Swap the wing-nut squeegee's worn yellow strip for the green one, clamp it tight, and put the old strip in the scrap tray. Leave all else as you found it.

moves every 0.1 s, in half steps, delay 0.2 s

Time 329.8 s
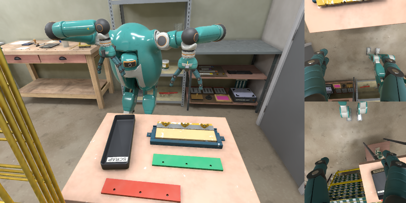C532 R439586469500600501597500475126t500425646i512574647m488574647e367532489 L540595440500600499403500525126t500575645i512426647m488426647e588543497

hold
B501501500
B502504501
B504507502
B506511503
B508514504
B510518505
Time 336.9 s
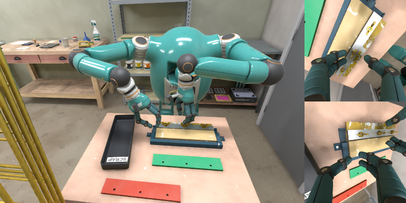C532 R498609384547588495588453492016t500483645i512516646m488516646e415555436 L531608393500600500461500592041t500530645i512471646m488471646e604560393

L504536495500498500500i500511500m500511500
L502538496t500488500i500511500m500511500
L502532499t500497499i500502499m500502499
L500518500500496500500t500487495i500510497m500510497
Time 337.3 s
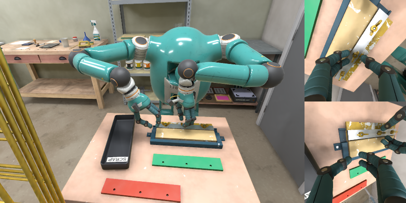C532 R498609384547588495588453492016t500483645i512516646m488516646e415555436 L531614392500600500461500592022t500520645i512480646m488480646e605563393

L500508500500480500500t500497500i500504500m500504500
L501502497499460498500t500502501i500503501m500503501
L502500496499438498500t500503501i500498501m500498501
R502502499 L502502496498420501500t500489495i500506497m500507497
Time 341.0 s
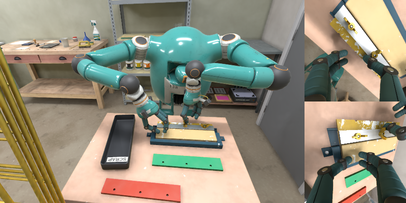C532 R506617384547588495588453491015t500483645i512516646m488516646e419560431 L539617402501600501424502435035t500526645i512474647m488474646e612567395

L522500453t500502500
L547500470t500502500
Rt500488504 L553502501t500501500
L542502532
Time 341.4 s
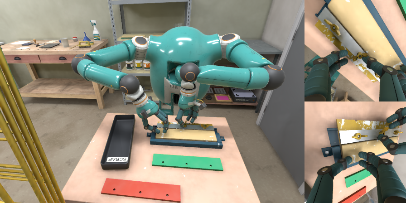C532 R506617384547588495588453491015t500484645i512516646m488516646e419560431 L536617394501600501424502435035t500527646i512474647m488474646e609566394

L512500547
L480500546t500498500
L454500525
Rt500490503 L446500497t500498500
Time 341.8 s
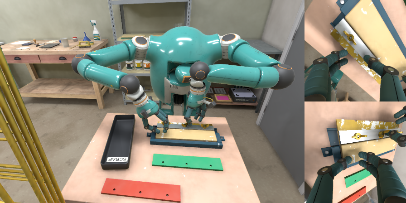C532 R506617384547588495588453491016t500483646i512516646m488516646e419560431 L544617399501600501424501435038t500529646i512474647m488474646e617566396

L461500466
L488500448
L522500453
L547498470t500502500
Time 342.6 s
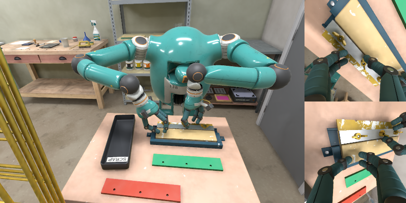C532 R506617384547588495588453491015t500483645i512516646m488516646e419560431 L541617394501600501424502435037t500529646i512474647m488474646e615566395

L456500524
L447500496
L462500467
Rt500491503 L486500449
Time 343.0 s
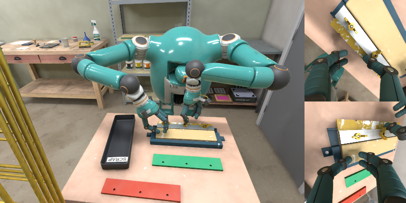C532 R506617384547588495588453491016t500483645i512516646m488516646e419560431 L539617402501600501424502435034t500526645i512474647m488474646e612567395

L519500452t500502501
L546500468t500503501
L553502501
L542502532
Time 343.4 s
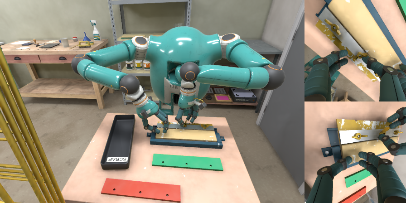C532 R506617384547588495588453491015t500484645i512516646m488516646e419560431 L535617394501600501424502435035t500526645i512474647m488474646e609566394

L512500547
L480500546
L456500524t500499500
L449500495
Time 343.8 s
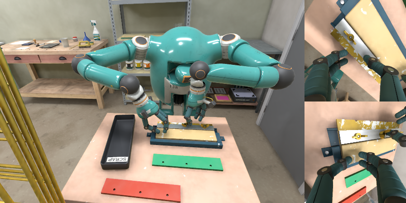C532 R506617384547588495588453491015t500483645i512516646m488516646e419560431 L543617399501600501424501435037t500528646i512474647m488474646e617566396

L465500468
L488500453
L509500459
L522500471
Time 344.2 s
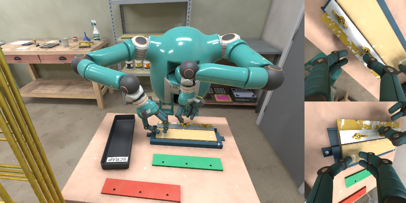C532 R506617384547588495588453491015t500484645i512516646m488516646e419560431 L534617399502600501424502435036t500527646i512474647m488474646e608566394

L525500486
L519500497
L504502500
Rt500491503 L489502498
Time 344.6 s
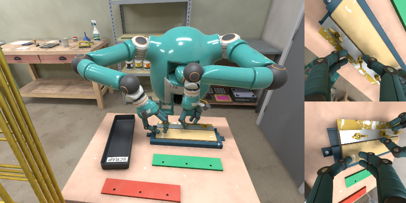C532 R506617384547588495588453491015t500484645i512516646m488516646e419560431 L538616393501600501424502435036t500527646i512474647m488474646e611565395

Rt500491503 L477502498
Rt500491504 L471504500
L476504499
L482502498
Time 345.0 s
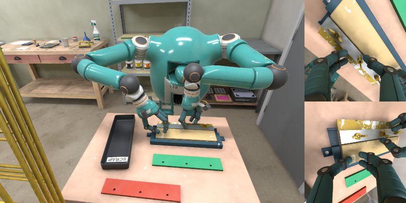C532 R506617384547588495588453491015t500484645i512516646m488516646e419560431 L537617393501600501424502435036t500527646i512474647m488474646e610566394

L491502497
hold
L500500500
hold
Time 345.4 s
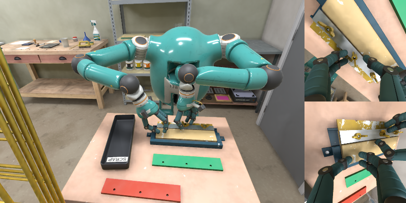C532 R506617384547588495588453491015t500484646i512516646m488516646e419560431 L532617392501600501424502435036t500527646i512474647m488474646e606566394

hold
L500502500500490500500t500495500i500504500m500504500
Rt500490502 L500504500500482500500i500505500
L499504498500488500500t500495500i500505500m500504500
L499502498500496500500t500495500i500505500m500504500
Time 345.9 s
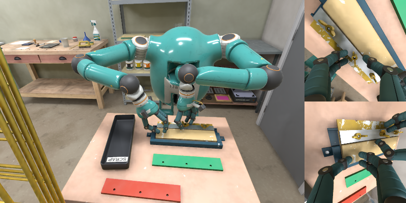C532 R506617384547588495588453491015t500484646i512516646m488516646e419560431 L533618392501600501427502431033t500525646i512475647m488476646e606566394

Lt500495500i500505500m500504500
Lt500495500i500505500m500504500
Lt500495500i500505500m500504500
Lt500495500i500505500m500504500
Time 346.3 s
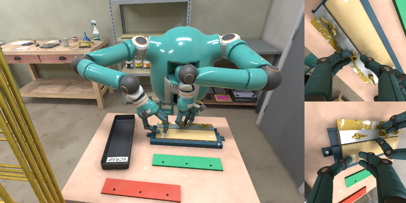C532 R506617384547588495588453491015t500484645i512516646m488516646e419560431 L532618392501600501430502429021t500519646i512481647m488480646e606566394

Lt500495500i500505500m500504500
Lt500495500i500505500m500504500
Lt500495500i500505500m500504500
Lt500499500i500505500m500504501
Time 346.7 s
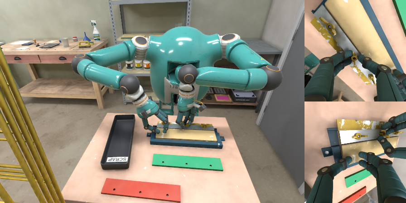C532 R506617384547588495588453491015t500484645i512516646m488516646e419560431 L532618392501600501430502429011t500514646i512487647m488485646e606566394

Lt500500499i500500499m500504500
Li500500499m500505500
Lt500497499i500502499m500501499
Lt500494498i500505499m500502499
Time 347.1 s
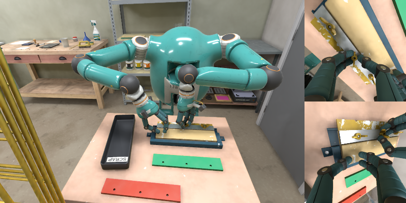C532 R506617384547588495588453491015t500484645i512516646m488516646e419560431 L532618392501600501430502429008t500514646i512489647m488488647e606566394

Lt500491497i500507498m500503498
Lm500504498
Lm500505498
Li500506498
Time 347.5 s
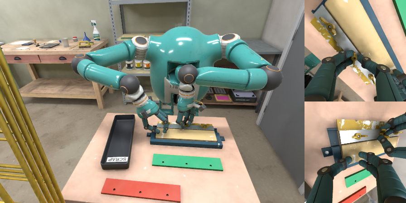C532 R506617384547588495588453491015t500484645i512516646m488516646e419560431 L532618392501600501430502429006t500512646i512490647m488489647e606566394

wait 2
Rt500490503 L500496500
L500490500t500492497i500507498
L502488499m500506498
L502490499
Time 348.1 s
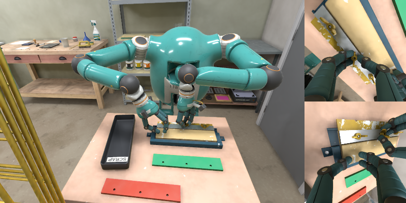C532 R506617384547588495588453491015t500484645i512516646m488516646e419560431 L532617392501600501430502429005t500512646i512490647m488489646e606566394

L499494498i500507497
hold
hold
hold
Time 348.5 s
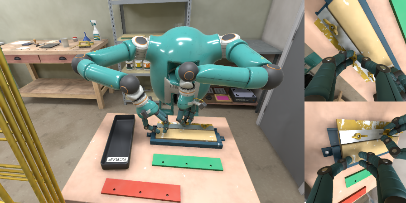C532 R506617384547588495588453491015t500484645i512516646m488516646e419560431 L533615392501600501430502429005t500512646i512490647m488489646e606565394

L506498491500502500500
L515494479500504500500
Rt500491503 L528494458500508500500
Rt500491503 L539500442502514499500
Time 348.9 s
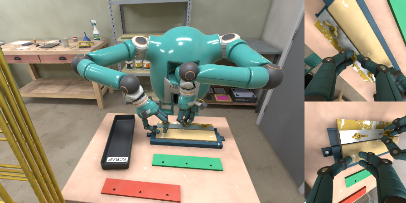C532 R506617384547588495588453491015t500484645i512516646m488516646e419560431 L533615391501600501429502430005t500512646i512490647m488489646e606565394

Rt500491504 L538510445502514499500
L529516457500510500500
L515518476
L503516491
